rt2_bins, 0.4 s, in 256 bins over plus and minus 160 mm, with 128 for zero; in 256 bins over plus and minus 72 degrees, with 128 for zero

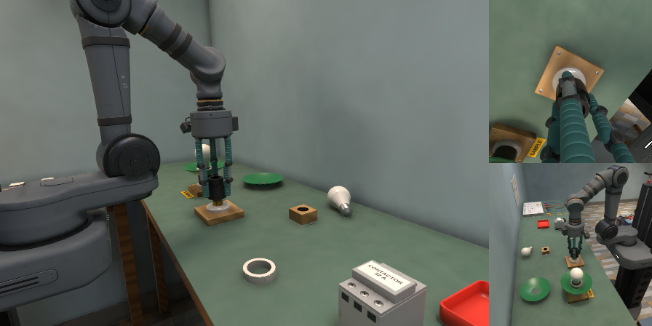R 414 53 72, -1 0 -100, -33 -95 0, 45. Camera 173 -582 281, 45 87 -21, 88 -47 -6

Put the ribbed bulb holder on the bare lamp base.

0 129 128 121 128 128 128 172
